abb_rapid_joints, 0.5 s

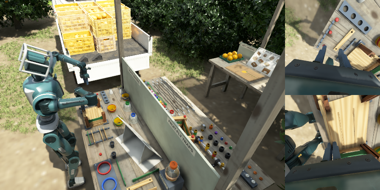R joints 90 13 -108 120 -99 74 18, 287 -2 146, 0 0 -100, 100 0 0, 5. L joints 114 71 -122 118 -88 78 -114, 387 328 215, 0 0 -100, 37 -93 0, 40. Torso joints 490. Base. Camera 268 -1409 1297, 33 72 -61, 91 -41 0
T_ROB_R: MoveAbsJ [90.0,13.2,-108.2,119.6,-99.0,74.3,17.8], vmax, fine, tool0;
T_ROB_R: g_MoveTo 4.8;
T_ROB_L: MoveAbsJ [114.2,71.1,-122.4,117.6,-87.8,78.1,-114.1], vmax, fine, tool0;
T_ROB_L: g_MoveTo 39.7;
Set_torso [490.3];
Set_base [0.0,0.0,0.0];

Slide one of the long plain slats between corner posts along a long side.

T_ROB_R: MoveAbsJ [83.8,11.8,-113.7,115.3,-106.6,70.6,17.8], vmax, fine, tool0;
T_ROB_R: g_MoveTo 0.0;
